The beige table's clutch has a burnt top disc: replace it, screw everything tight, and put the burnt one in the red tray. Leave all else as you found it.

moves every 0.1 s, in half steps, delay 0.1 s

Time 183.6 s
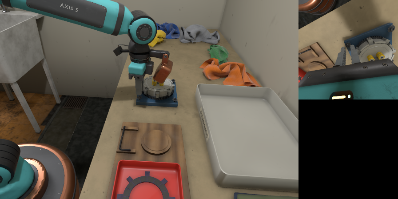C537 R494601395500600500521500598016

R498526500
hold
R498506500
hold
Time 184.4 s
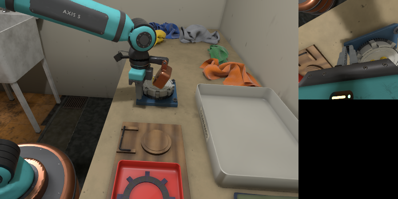C537 R494606395500600500521500598008

hold
hold
R500478498500480500500
R500458498500458500500
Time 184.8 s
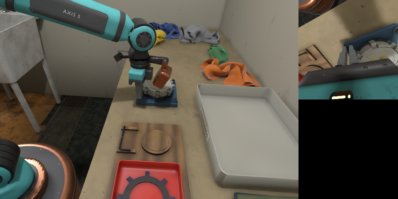C537 R494606395500600500521500598008

R498446498500420500500
R498448500500392500500
R498452500500372500500
R500454500502362500500
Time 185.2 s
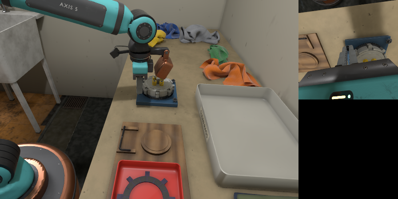C537 R494599395500600500483500599008

R505456504502358501500
R510458511500358500500
R517466517500358500500
R524476522500358500500
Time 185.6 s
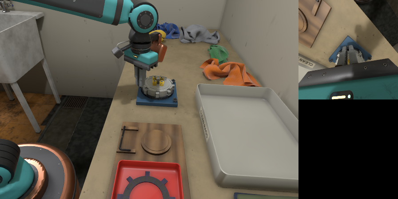C537 R495591396500600500411500546008

R530486527500356500500
R531494529500356500500
R531496529500356500500
R532498529502358501500
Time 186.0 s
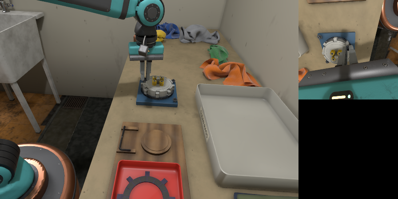C537 R500588401500600500406500465008

R532498530502358501500
R530498529500358500500
R526504525500364500500
R521512518500376500500
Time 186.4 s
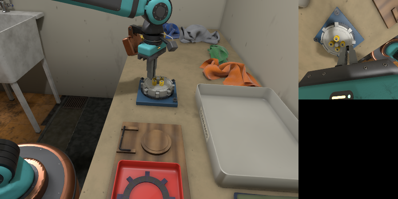C537 R505588405500600500454500411008

R512512511500414500500
R507506505500454500500
R500500502500484498500
hold
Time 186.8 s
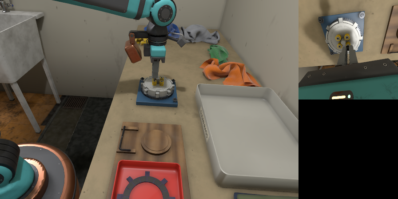C537 R508590408500600500510500401008

hold
R498498500500500500500
R498500500
R498504500
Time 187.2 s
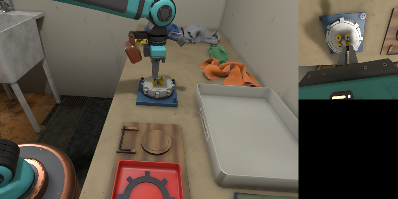C537 R508590408500600500511500401008

R498506500
R498508500
R498508500
R498508498
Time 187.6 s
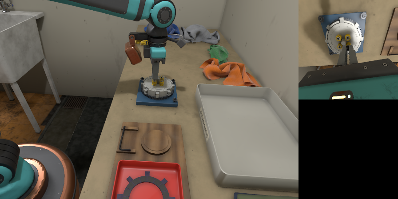C537 R508592408500600500511500401008

R498508498500520500500
R498504498500562500500
R498500500500602500500
R498500500500628500500
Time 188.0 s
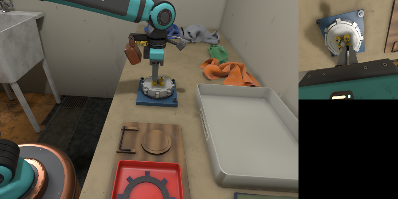C537 R508593408500600500484500401008

R498500498500636500500
R497500499500640500500
R499500498500640500500
R499500499500640500500
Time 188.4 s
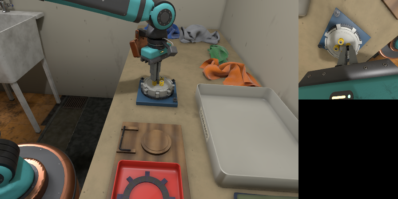C537 R508593408500600500424500435008

R498500499500638500500
R498500499500638500500
R498500500500640500500
R498500498500640500500
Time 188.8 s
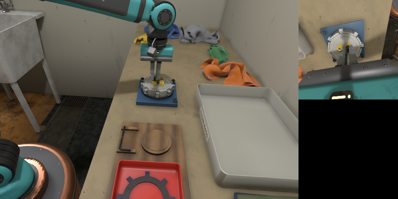C537 R508593408500600500400500510008

R498500498500640500500
R499500498500640500500
R497500500499640498500
R499500499499640499500
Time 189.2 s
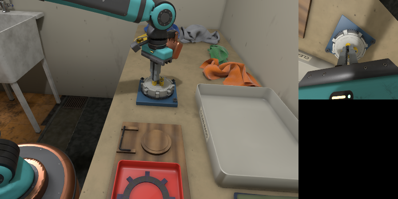C537 R508593408500600500439499579008

R498500499498638499500
R498500499500638500500
R498500500500638500500
R498500498500640500500
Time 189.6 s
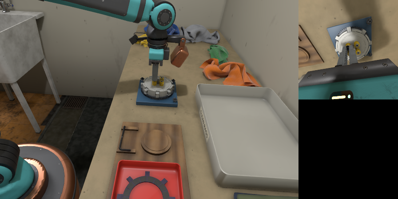C537 R508593408500600500515500599008

R498500499500640500500
R497500499500640500500
R499500498498640501500
R498500499499640502500
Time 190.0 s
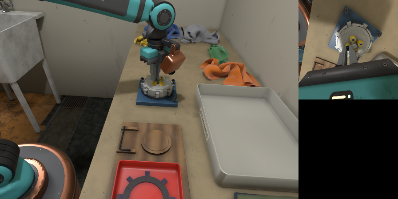C537 R508593408500600500582499557008

R498500499499638502500
R498500499500638500500
R498500500500638500500
R498500500500640500500
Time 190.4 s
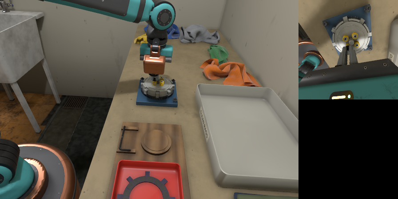C537 R508593408500600500598500480008

R497500499500636500500
R497500499500602500500
R499500498500558500500
hold
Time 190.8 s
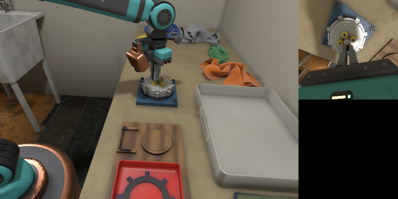C537 R508593408500600500559500419008

hold
R498500499500502500500
hold
hold
R498500499500454500510
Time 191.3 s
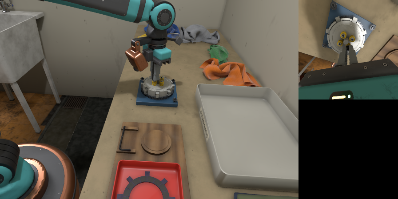C537 R508593408500600500557500418008

R498500499500410500506
R498500499500374500500
R497498500500364500500
R497496499500362500500
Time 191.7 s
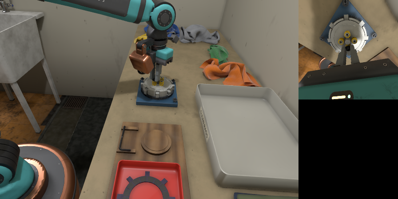C537 R508594408500600500584500446014

R497496499500360500500
R498496498500362500500
R498498500500362500500
R498498500500362500500
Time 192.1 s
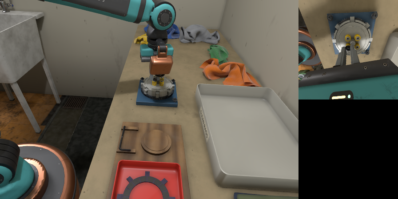C537 R508593408500600500597500524014

R498498499501360498500
R498496499501360498500
R499496498502362499500
R498498501500362500500
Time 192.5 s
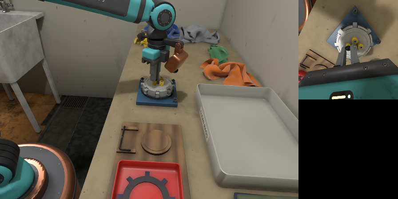C537 R508593408500600500549500587014

R498498501500362500500
R498498500500362500500
R498498498500362500500
R498498499500362500500
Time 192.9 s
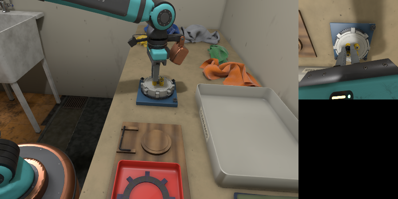C537 R508593408500600500461500592014

R498498499502362501500
R498498499502362501500
R499498498500362500500
R499498498500362500500
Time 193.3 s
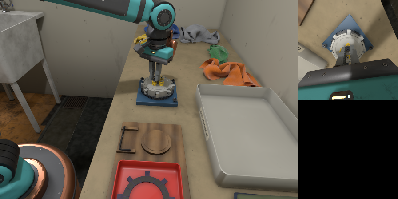C537 R508593408500600500406500535014

R498496501500360500500
R498496500500360500500
R498498500500362500500
R498498499500366500500
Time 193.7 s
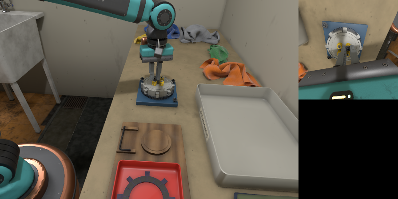C537 R508593408500600500406500465014

R498498499500376500500
R499498499501438501500
R499498498500520500486
R500498500500590500500
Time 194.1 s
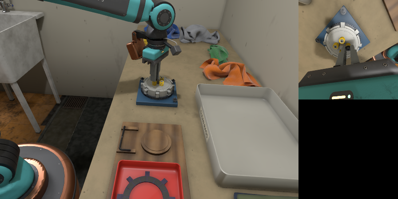C537 R508593408500600500451500413014

R498498501500624500500
R497498500500636500500
R498498499500638500500
R498498499500640500500
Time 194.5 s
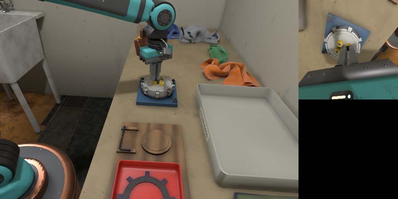C537 R508593408500600500410500456008

R498498499500640500500
R498498500500638500500
R498498500500638500500
R497498499500638500500
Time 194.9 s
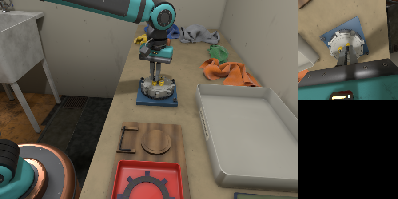C537 R508593408500600500406500535008

R499498498500638500500
R499498499500638500500
R498498499500638500500
R498498499498640499500
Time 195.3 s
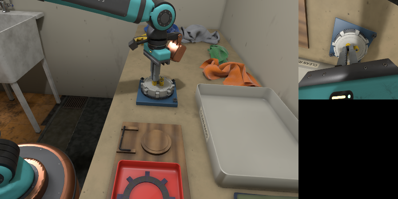C537 R508593408500600500470500596008

R498498500498640500500
R498498500498638500500
R498498498500638500500
R499498498500638500500
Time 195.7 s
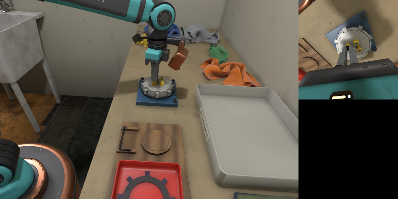C537 R508594408500600500540500591008

R499498498500638500500
R499498499499638501500
R498498499499638502500
R498498499499640502500
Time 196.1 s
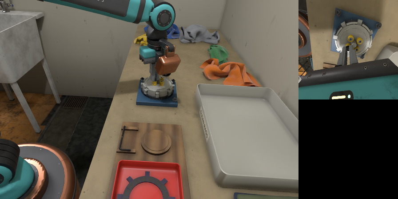C537 R508594408500600500597500524008

R498498498500640500500
R498498498500638500500
R498498499500638500500
R497498499501610502500
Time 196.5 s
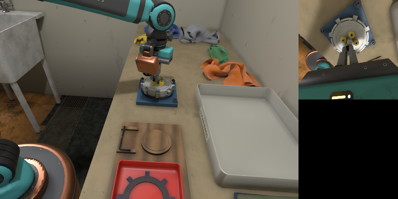C537 R508594408501600500584500446008

R499498498500566503500
R499498499499526501500
hold
R498498499500502500500
